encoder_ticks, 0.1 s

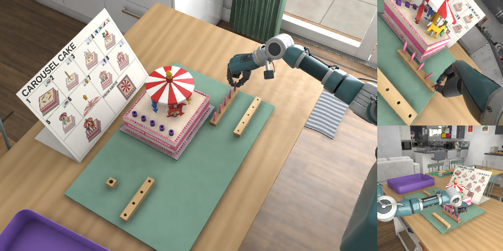R joints 14 43 0 75 64 -59 -36, 560 -417 66, 6 2 -100, 94 34 7, 0, tips 15 39 124, 16 56 125, 6 44 68, -10 40 61, -22 40 55. Torso joints 786. Base. Camera 225 450 1143, 29 -48 -82, -86 -52 0
2210,2539,2052,2906,2773,1379,1641,0,15,39,124,16,56,125,6,44,68,-10,40,61,-22,40,55,786,0,0,2048

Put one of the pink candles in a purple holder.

2216,2565,2061,2953,2774,1340,1684,0,16,44,122,16,51,124,6,44,66,-10,41,60,-22,41,53,786,0,0,2048
